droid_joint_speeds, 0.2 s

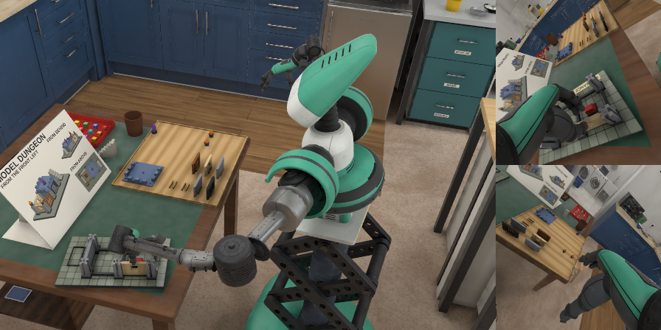R joints 15 55 43 139 82 -113 18, 336 -341 316, 1 0 -100, 98 20 1, 96, tips 15 -12 123, 21 106 124, 4 106 125, -13 107 122, -28 104 102. L joints 68 84 -70 86 123 -60 -71, 480 433 95, 4 0 -100, -52 85 -2, 19, tips 15 -30 124, 24 -64 126, 6 -63 125, -10 -40 64, -22 -40 57. Torso joints 219. Base. Camera -203 1206 1255, 30 -72 -62, -91 -42 4

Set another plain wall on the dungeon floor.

[0.00, 0.00, -0.01, 0.00, 0.00, 0.00, 0.00, 0.00, 0.000, 0.000, 0.000, 0.000, 0.000, 0.000, 0.000, 0.000, 0.000, 0.000, 0.000, 0.000, 0.000, 0.000, 0.000, 0.10, 0.16, 0.10, 0.76, -0.51, 0.35, 1.22, 0.78, 0.000, 0.000, 0.000, 0.000, 0.000, 0.000, 0.000, -0.005, 0.000, 0.000, 0.000, 0.000, 0.000, 0.000, 0.000, 0.000, 0.000, 0.000, 0.00]
